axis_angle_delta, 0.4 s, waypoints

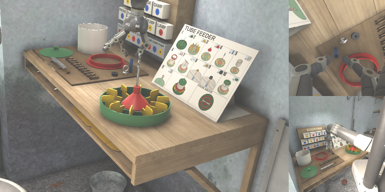R 662 397 947, -4 0 -100, -100 -6 4, 28, tips 0 -27 176, 30 125 157, 0 24 178, -30 122 159. Camera 703 -1223 1433, 2 92 -40, 100 2 10

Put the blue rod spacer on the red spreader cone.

position: 0.0 -0.1 -2.4; rotation: 0.65 -0.57 0.50 0.1; gripper: 2.8; thumb: 0.0 -0.1 0.0; index: 0.0 0.0 0.1; middle: 0.0 0.0 0.0; ring: 0.0 0.3 -0.3
